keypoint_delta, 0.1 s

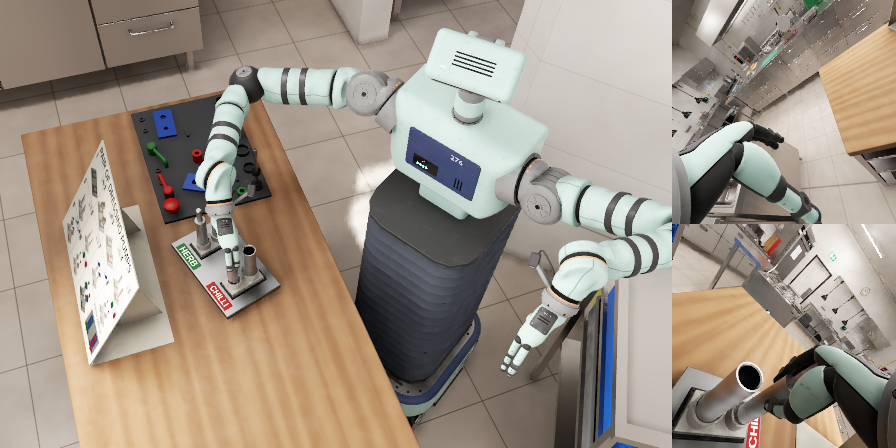R -153 1415 921, 4 98 -17, 20 -18 -96, 18, tips 13 22 104, 19 52 105, 3 54 106. L 406 1178 596, 0 100 0, 62 0 79, 81, tips 13 10 103, 18 -89 104, 3 -90 105. Base. Camera 1544, 5 81 59, 100 -6 0

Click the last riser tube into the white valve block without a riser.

R501503503503497482497501510t501521493i499488495m501491496 L500500500
